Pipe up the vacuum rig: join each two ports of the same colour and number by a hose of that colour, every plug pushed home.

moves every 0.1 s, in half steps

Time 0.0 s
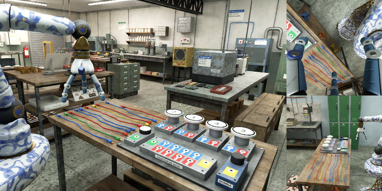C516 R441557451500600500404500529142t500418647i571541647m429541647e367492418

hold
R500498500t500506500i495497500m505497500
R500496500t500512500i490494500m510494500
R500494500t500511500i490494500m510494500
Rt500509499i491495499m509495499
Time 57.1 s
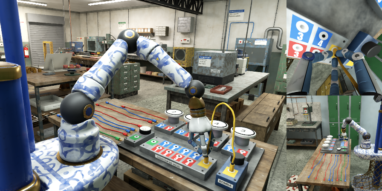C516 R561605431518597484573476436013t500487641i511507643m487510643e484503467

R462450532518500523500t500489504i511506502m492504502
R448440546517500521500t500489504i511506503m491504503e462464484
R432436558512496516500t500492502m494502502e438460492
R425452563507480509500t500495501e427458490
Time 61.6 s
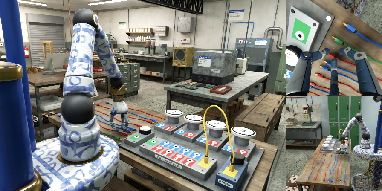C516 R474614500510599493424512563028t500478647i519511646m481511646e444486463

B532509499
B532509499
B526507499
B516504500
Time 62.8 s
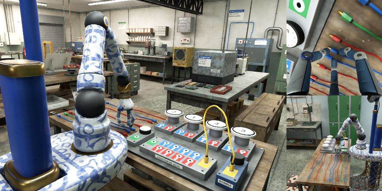C516 R481614514509599493424512564028t500478647i519511646m481511646e450486476

R507516505
R506518503500498502500
R504518503
R504516503
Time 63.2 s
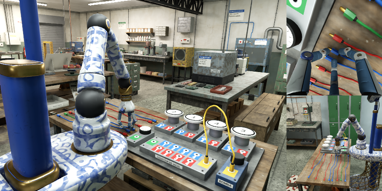C516 R482618514509599493423511563028t500478647i519511646m481511646e452488480

R502518502
R500518500
R500514500
R500512500
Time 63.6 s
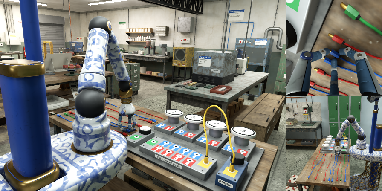C516 R483621515509599493423511563028t500477647i519511646m481511646e453490483

R500508500
R500506500
R500504500t500501500
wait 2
Rt500499500i496498500m504498500
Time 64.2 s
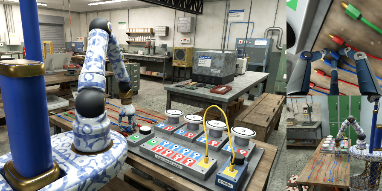C516 R483622515509599493423512563028t500478646i519511646m481511646e453491483

hold
Ri496498500m504498500
Ri496497500m504498500
Ri496498500m504498500
Rt500499501i500499500m504497500
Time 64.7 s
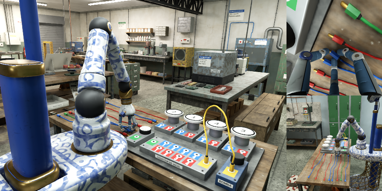C516 R483622515509599493423511563022t500477646i515508647m485509647e453491483

Rt500502499i497498498m503498498
Rt500503499i496498498m503498498
Ri495498498
hold
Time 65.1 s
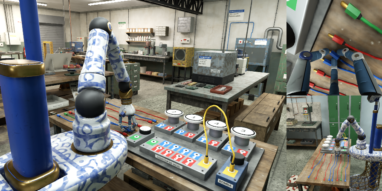C516 R483622515509599493423511563021t500477646i514508646m486508646e453491483

Ri496498498
hold
hold
hold
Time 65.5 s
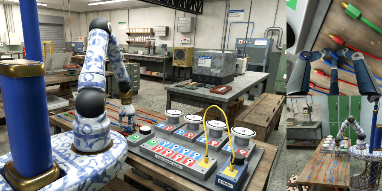C516 R483622515509599493423511563021t500477646i514508646m486508646e453491483

R498502500495500495500
R496500501485500481500
R493500503475500469500
R493500505466500460500
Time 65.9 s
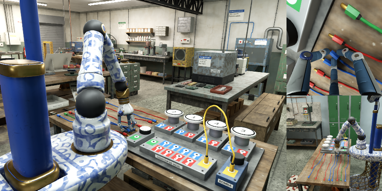C516 R482622515520597483425526561020t500478646i514507646m486507646e443494487

R493498505463500453500e381576545
R493500507461500451500
R493500505465500454500
R495500505468498460500
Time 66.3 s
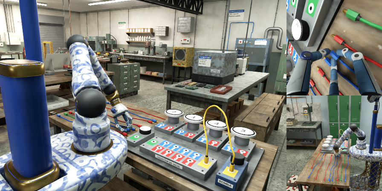C516 R482621515549578460440563549019t500478646i514507646m486507646e422511496

R496500501478498472500m504499499
R498502502490500486500
hold
Ri496499499
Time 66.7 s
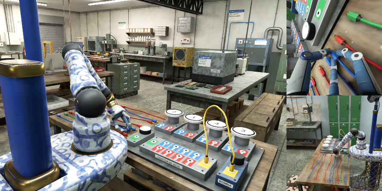C516 R481621516558567453449575542018t500479645i513507646m487506646e416519499

hold
R500498498t500503500i494498498m506498498
R500496498t500507497i488494494m512495494
R500492500t500513495i482491489m518491489
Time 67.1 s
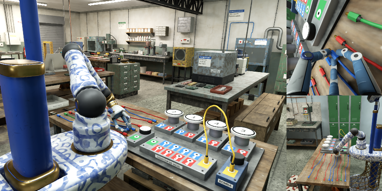C516 R481621515558567453449575542015t500482645i513506646m487506646e416519498

R500486500t500511495i482491489m518491489
R500482500
R500476500
R500476500
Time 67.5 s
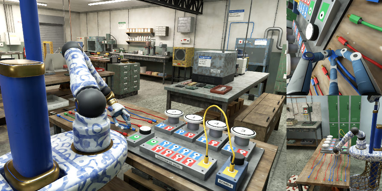C516 R481617516558567453449574542011t500485644i512504645m488504645e417516497

R502486498498500500500
hold
R500500500
hold
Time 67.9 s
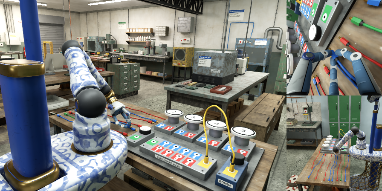C516 R481615516558566452449575542011t500485644i512504645m488504645e417515496

R500496498t500511494i479490486m521491486
R503490496t500515492i475488482m525488482
R504480488t500516491i474487481m526488481
R505468472502502502500
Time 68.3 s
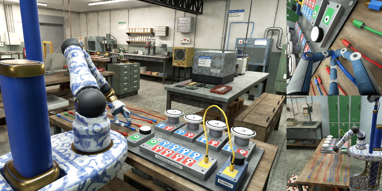C516 R482613514558566453448575542010t500485643i511504645m488504645e417513495

R507458455505504507500e506448461
R509454435507510517500t500515492
R509456420512516528500
R514460417512520536500
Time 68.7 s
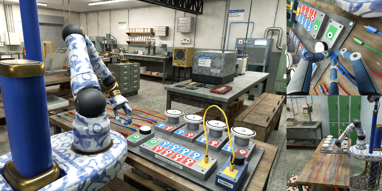C516 R483604500543578454442563552010t500486643i511504645m488504645e424498484

R516466417514522541500
R517472422513526543500
R521476424513528543500
R526478427514528541500
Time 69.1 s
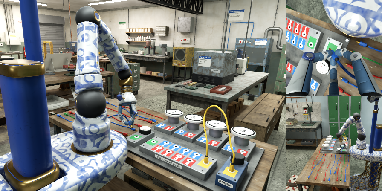C516 R486599483509590458437538568010t500486643i511504645m488504645e443483469

R530480430516530539500
R538482431519534535500
R546486432519536532500
R555488434522538524500
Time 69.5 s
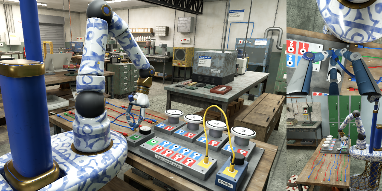C516 R493596469477594473450512586010t500486643i511504645m488504645e457478458

R561492439525538518500e544502491
R568494446529540511500e545506499
R573498453530538503500e547506498
R574500459534538493500e546504489
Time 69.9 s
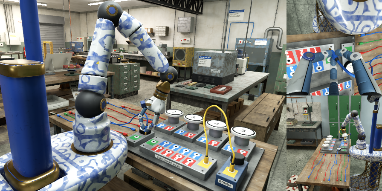C516 R507595459467594503476489597010t500486643i511504645m488504645e468479457

R573504463534536487500e545506483
R574506470535534483500e548508481
R576508472535530481500
R577508476538528478500
